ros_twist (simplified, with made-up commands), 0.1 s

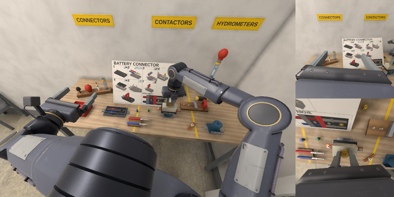R 498 59 118, 0 0 -100, 42 -91 0, 26. L 248 403 306, 98 20 -9, 19 -98 -10, 110. Base. Head 21 46. Camera 48 30 609, 65 25 -72, 36 -93 0

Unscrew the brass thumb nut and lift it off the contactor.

right_twist: {linear: {x: -0.002, y: -0.002, z: -0.009}, angular: {x: 0.00, y: 0.00, z: -2.17}}
right_gripper: {position: 0.037}
left_twist: {linear: {x: 0.000, y: 0.000, z: 0.000}, angular: {x: 0.00, y: 0.00, z: 0.00}}
left_gripper: {position: 0.110}
cmd_vel: {linear: {x: 0.000, y: 0.000}, angular: {z: 0.00}}
head: {pan: 0.00, tilt: 0.00}
